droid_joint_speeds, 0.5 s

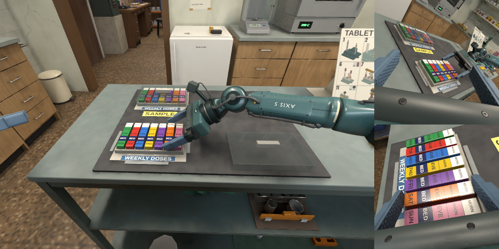R joints 84 41 -93 97 -59 36 -44, 501 -4 846, 13 83 -55, 99 -15 0, 104. L joints 10 34 31 114 -78 77 -17, 450 312 966, 62 -78 -7, -70 -60 39, 110. Torso joints 244. Base. Camera 115 -10 1184, 77 -9 -63, -12 -99 0

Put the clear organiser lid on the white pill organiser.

[0.05, 0.03, 0.02, 0.03, 0.01, 0.04, 0.04, 0.00, 0.00, 0.00, 0.00, 0.00, 0.00, 0.00, 0.00, 0.00, 0.001, 0.000, 0.000, 0.000]
